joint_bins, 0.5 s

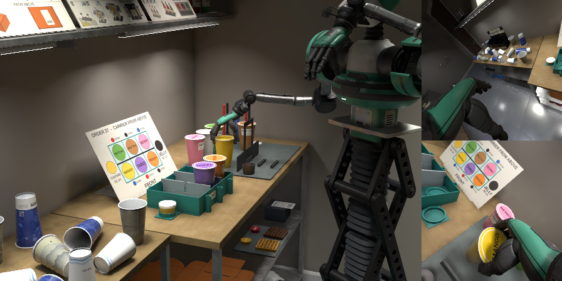R joints -38 25 48 112 38 -59 10, 240 -586 129, 1 1 -100, 80 -60 0, 77, tips 16 3 125, 22 95 125, 4 95 126, -13 91 122, -28 92 108. L joints 113 60 -77 120 -96 94 -121, 412 179 530, 0 0 -100, -100 0 0, 96, tips 15 12 123, 21 -106 124, 4 -106 125, -13 -107 122, -28 -104 102. Torso joints 446. Base. Camera 1519 1323 754, -52 -82 -26, -84 54 -1

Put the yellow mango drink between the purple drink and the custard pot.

134 136 129 137 125 112 139 166 128 128 128 128 128 128 128 128 128 128 128 128 128 128 128 128 130 128 129 128 128 127 255 128 128 128 128 128 128 128 128 128 128 128 128 128 128 128 128 128 128 128
